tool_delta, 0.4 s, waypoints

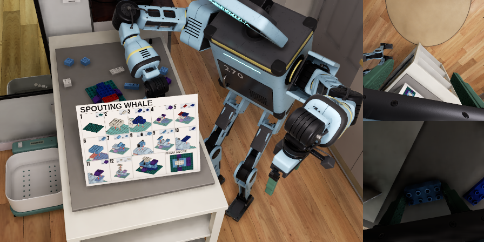R -29 1261 1120, 0 100 1, -82 -1 57, 67. L 330 915 637, 0 100 0, -70 0 -71, 110. Base. Camera 1296, 4 74 67, 100 -6 0

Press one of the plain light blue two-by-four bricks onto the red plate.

R500500488500500500485 L500500500
